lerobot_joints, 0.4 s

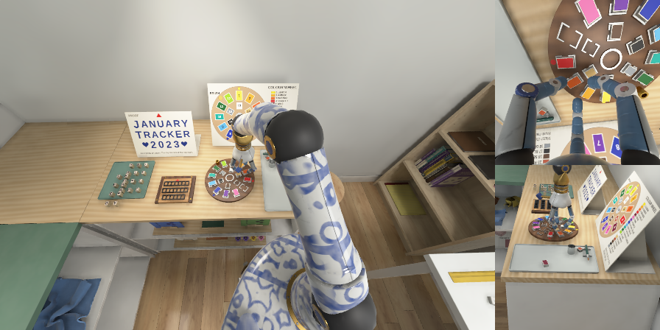R joints -48 43 -3 90 3 47 -28, 421 369 64, 0 0 -100, 31 95 0, 37, tips 0 -27 147, 23 13 147, -23 14 146. Torso joints 532. Base. Camera 6 179 745, 52 22 -82, 39 -92 0
{"j1.pos": -47.9, "j2.pos": 43.4, "j3.pos": -3.2, "j4.pos": 90.3, "j5.pos": 2.8, "j6.pos": 46.6, "j7.pos": -28.2, "grip.pos": 26, "thumb_x.pos": 0.0, "thumb_y.pos": -26.7, "thumb_z.pos": 146.6, "index_x.pos": 23.2, "index_y.pos": 13.1, "index_z.pos": 146.5, "middle_x.pos": -23.3, "middle_y.pos": 13.5, "middle_z.pos": 146.5, "t1.pos": 532.5, "forward.pos": 0.0, "left.pos": 0.0, "turn_left.pos": 0.0}

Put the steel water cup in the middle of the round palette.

{"j1.pos": -37.4, "j2.pos": 44.4, "j3.pos": -4.3, "j4.pos": 88.0, "j5.pos": 3.6, "j6.pos": 48.0, "j7.pos": -40.0, "grip.pos": 26, "thumb_x.pos": 0.0, "thumb_y.pos": -26.4, "thumb_z.pos": 146.6, "index_x.pos": 22.8, "index_y.pos": 13.1, "index_z.pos": 146.8, "middle_x.pos": -22.8, "middle_y.pos": 13.6, "middle_z.pos": 146.7, "t1.pos": 531.2, "forward.pos": 0.1, "left.pos": 0.3, "turn_left.pos": 0.0}
